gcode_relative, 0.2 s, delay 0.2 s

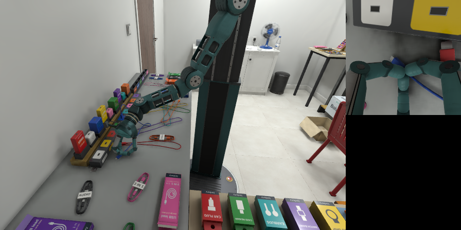R 457 -368 4, 46 -11 -88, -85 21 -48, 2, tips 0 -6 134, 10 6 136, -8 5 137. Base. Camera 958 8 580, -82 -23 -53, -28 96 1

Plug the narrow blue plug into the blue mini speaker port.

G91 G1 X-0.1 Y0.8 Z10.9 A0.0 B0.0 C0.0 S0.0
